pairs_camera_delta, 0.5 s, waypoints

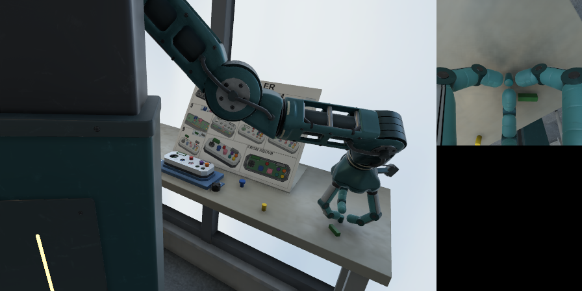R 287 167 590, -6 92 39, -30 35 -89, 18, tips 0 -17 136, 15 9 137, -15 9 136. Base. Camera 376, 6 -92 -38

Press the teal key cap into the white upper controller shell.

position x=+0 y=+0 z=+0 grip=-16 thumb thumb_x=+0 thumb_y=+9 thumb_z=+1 index index_x=-8 index_y=-5 index_z=+0 middle middle_x=+6 middle_y=-4 middle_z=+0
